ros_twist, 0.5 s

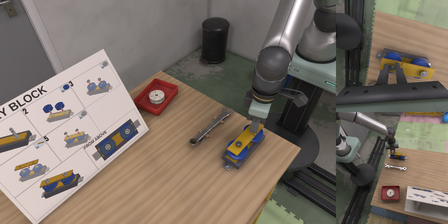R 588 37 75, 0 0 -100, 95 31 0, 17. Camera 1095 220 662, -46 -52 -72, -70 71 -6

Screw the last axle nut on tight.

twist: {linear: {x: 0.000, y: 0.000, z: -0.001}, angular: {x: 0.00, y: 0.00, z: -0.04}}
gripper: {position: 0.030}
